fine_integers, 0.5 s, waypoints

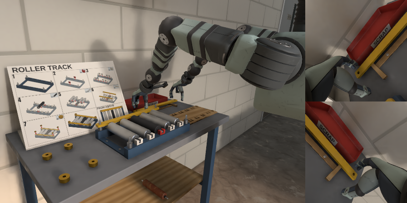R 649 -198 40, 0 0 -100, 100 -1 0, 66, tips 12 0 104, 20 79 105, 6 79 105, -8 34 55. L 651 85 39, -1 0 -100, -100 1 1, 66, tips 12 0 105, 20 -78 105, 5 -78 106, -8 -34 55. Base. Camera -80 742 375, 67 -68 -29, -71 -71 2
64878,-19821,3965,-22259,-22076,2,6576,1236,25,10433,1981,7857,10493,569,7865,10493,-819,3366,5517,65096,8544,3917,22062,-22306,-81,6555,1212,-9,10457,2004,-7813,10518,509,-7837,10556,-835,-3383,5528,0,0,0

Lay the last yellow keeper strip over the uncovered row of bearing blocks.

64860,-19671,2068,-22251,-22070,-2,6580,1242,25,10433,1978,7876,10491,565,7884,10493,-819,3381,5510,65023,8611,1943,22070,-22310,-88,6530,1219,-17,10459,1998,-7783,10512,503,-7818,10557,-833,-3371,5501,12,21,2
